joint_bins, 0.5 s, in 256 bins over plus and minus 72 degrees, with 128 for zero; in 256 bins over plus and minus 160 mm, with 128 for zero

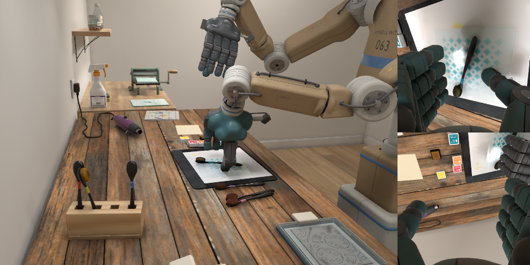R joints 39 39 105 51 -116 -56, 579 -308 279, 31 15 -94, 8 98 18, 128, tips 0 -78 180, 43 76 183, 14 76 183, -14 76 183, -43 76 183. L joints 47 -9 56 24 -92 -74, 593 -82 51, -5 -45 -89, 9 89 -45, 60, tips 0 44 180, 43 -42 184, 14 -42 184, -14 -42 184, -43 -42 184. Torso joints 514. Camera 904 857 433, -23 -92 -30, -97 23 3

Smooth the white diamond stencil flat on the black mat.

128 128 128 128 128 128 209 128 128 128 128 128 128 128 128 128 128 128 128 128 128 128 130 126 125 127 131 129 100 128 128 128 128 128 128 128 128 128 128 128 128 128 128 128 128
